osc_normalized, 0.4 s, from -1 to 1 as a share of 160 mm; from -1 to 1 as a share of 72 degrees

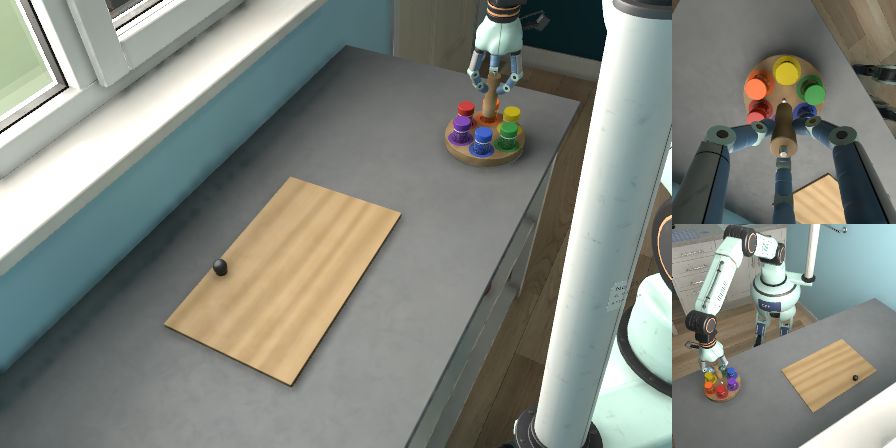R 615 -83 154, 1 -1 -100, -88 48 -1, 20, tips 0 -19 146, 17 9 146, -14 8 146. Base. Camera -308 482 854, 68 -16 -72, -29 -96 -6

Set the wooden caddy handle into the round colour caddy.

[0.000, 0.013, -0.179, -0.018, -0.007, 0.000, 0.93, 0.000, 0.000, 0.000, 0.000, 0.000, 0.000, 0.000, 0.000, 0.000, 0.000, 0.000, 0.000]
